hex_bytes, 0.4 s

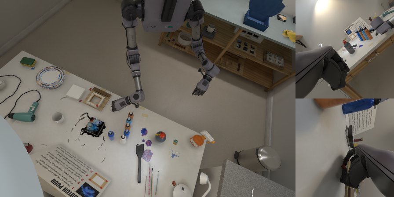R -103 1159 519, -61 71 36, -62 -14 -77, 1, tips 15 34 108, 22 56 109, 5 44 66, -11 40 58, -27 38 53. L 499 1010 589, -22 92 -31, 52 38 76, 0, tips 21 -44 80, 20 -47 124, 5 -44 74, -11 -40 66, -27 -38 60. Base. Camera 1914, 13 88 46, 99 -14 0

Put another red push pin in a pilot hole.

74D821751800800800FE67FB7CE81A80D82781B8008048157FF80A80D7FD80D80E800800800800800800FFF800800800800800800800800800800800800800800800800800800
